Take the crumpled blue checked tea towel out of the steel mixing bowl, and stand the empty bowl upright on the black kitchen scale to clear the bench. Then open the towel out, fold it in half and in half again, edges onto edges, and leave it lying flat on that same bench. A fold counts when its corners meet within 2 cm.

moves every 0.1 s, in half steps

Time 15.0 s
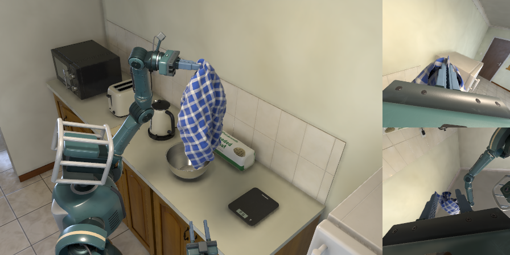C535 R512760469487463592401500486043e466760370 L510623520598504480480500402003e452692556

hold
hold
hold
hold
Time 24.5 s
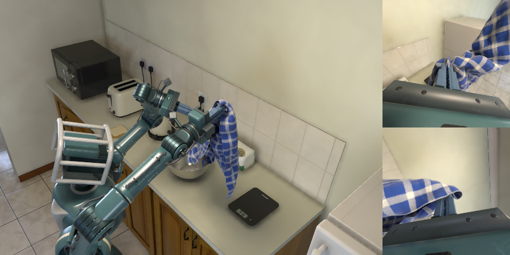C535 R527640486571482568488402486001e439684402 L508681532593534485478517404003e459720588

R474400453478526520500e471474560 L497584465513510517500e490510516
R474414459481522519500e504486558 L496574467511508516500e499510508
R478428465484518516500e521492564 L496562469510508514500
R483440469487514513500e528498575 L496550475507506511500
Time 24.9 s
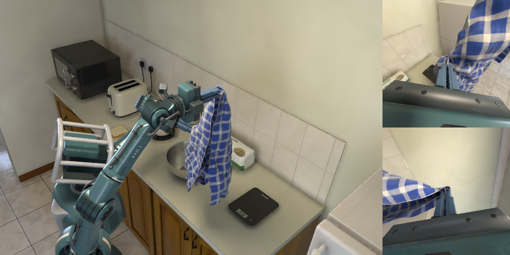C535 R522622477581500558500400499001e437680415 L507696525588544483470522407003e459723590

R486460478491510508500e524502567 L497534484506504508500
R493484489496506505500 L498516493
R499496496
L501498498
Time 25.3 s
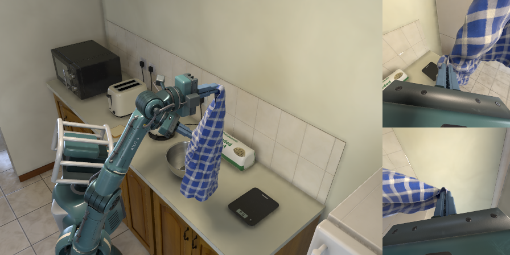C535 R521619475583504555503400502001e441680424 L506699524587547482469523408003e460724589

hold
hold
hold
hold
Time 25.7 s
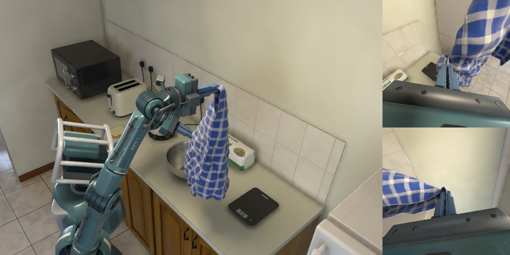C535 R521619475583504555503400502001e441680424 L507699524587547482469523408003e460724589

hold
hold
hold
hold
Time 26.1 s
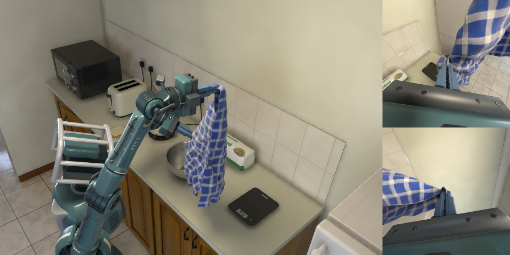C535 R521619475583504555503400502001e441680424 L507699524587547482469523408003e460723589

hold
hold
hold
hold
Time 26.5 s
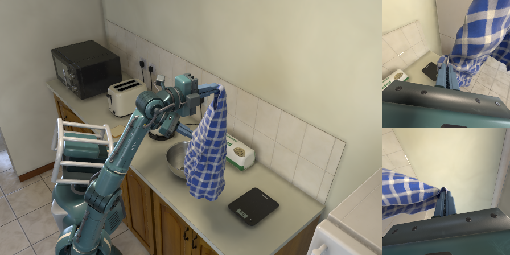C535 R521619475583504555503400502001e441680424 L507699524587547482469523408003e460723589

hold
hold
hold
hold
